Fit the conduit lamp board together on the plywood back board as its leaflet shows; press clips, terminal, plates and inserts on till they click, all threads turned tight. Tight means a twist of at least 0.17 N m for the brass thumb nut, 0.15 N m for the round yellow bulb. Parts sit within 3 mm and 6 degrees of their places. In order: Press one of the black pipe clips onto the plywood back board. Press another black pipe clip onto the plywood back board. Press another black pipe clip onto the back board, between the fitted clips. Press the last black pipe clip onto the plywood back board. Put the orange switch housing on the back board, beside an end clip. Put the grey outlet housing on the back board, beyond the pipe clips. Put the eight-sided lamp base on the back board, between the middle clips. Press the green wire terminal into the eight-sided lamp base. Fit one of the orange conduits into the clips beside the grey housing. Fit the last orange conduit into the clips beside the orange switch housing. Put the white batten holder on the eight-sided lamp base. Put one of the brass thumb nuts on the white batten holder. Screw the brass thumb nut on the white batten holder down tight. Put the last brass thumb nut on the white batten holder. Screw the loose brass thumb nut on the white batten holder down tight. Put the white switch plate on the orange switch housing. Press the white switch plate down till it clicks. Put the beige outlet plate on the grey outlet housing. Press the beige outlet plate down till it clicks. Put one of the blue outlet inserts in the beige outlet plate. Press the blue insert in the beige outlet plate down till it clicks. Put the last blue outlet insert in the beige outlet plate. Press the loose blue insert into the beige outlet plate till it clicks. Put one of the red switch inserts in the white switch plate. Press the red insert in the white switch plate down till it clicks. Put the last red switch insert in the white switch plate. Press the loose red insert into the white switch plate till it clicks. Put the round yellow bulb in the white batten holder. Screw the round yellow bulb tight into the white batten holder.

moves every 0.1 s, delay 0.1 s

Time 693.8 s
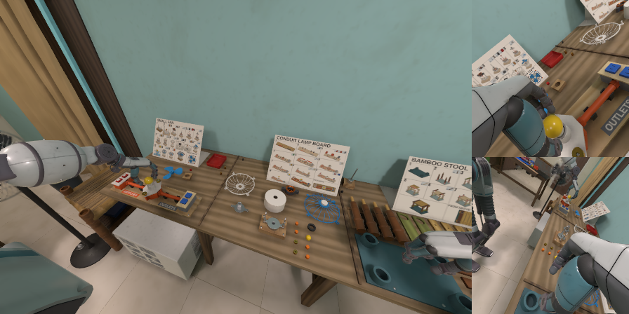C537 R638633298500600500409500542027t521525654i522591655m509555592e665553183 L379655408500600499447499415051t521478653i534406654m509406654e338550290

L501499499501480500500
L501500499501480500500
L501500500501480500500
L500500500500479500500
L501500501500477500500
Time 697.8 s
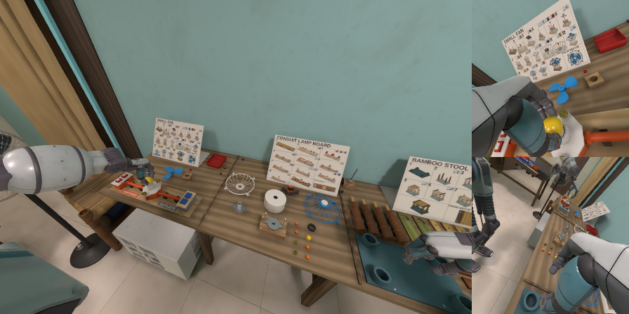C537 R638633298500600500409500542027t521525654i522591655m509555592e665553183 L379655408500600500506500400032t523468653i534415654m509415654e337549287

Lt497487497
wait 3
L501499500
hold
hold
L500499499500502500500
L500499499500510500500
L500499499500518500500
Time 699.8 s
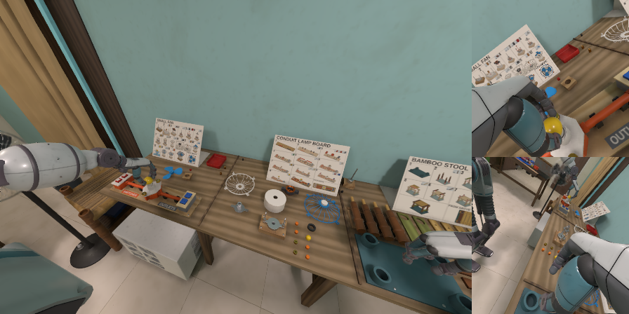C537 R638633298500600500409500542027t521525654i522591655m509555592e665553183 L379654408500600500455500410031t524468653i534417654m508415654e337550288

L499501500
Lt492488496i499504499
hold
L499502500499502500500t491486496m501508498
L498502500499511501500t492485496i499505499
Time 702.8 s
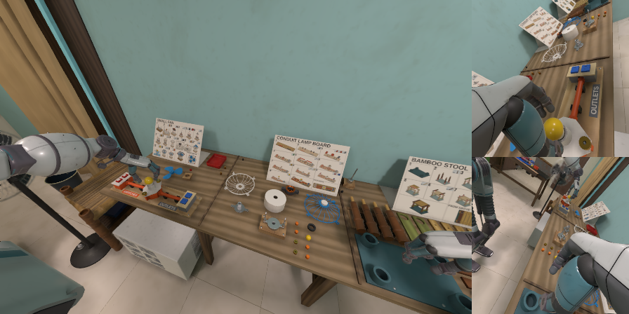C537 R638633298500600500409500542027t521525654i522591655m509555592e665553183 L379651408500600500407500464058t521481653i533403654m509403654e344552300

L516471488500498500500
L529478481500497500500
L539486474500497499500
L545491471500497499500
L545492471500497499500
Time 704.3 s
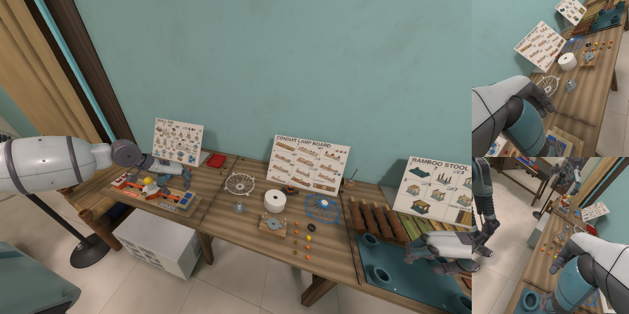C537 R638633297500600500409500542027t521525654i522591655m509555592e665553183 L437632369500600500414500450058t521481653i533403654m509403654e335547283

hold
hold
hold
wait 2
L500501500
hold
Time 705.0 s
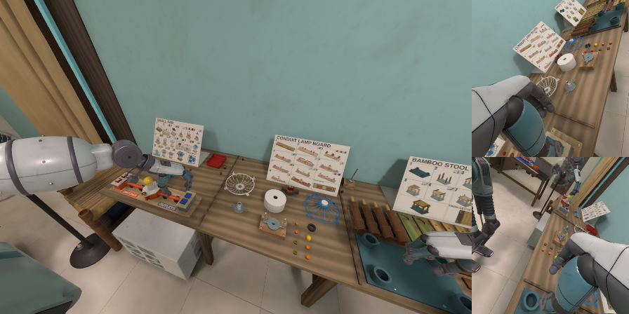C537 R638633297500600500409500542027t521525654i522591655m509555592e665553183 L437632369500600500414500450058t521481653i533403654m509403654e335547282

L500501500
hold
hold
hold
hold
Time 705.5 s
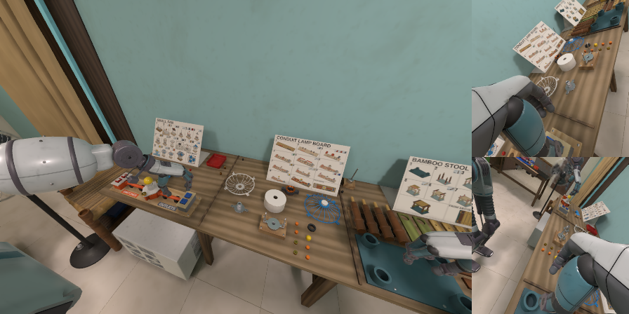C537 R638633297500600500409500542027t521525654i522591655m509555592e665553182 L437632369500600500414500450058t521481653i533403654m509403654e335547282

hold
hold
hold
hold
hold
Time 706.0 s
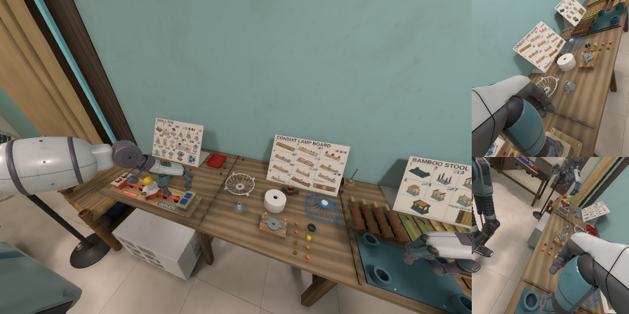C537 R638633297500600500409500542027t521525654i522591655m509555592e665553182 L437632369500600500414500450058t521481653i533403654m509403654e335547282

done
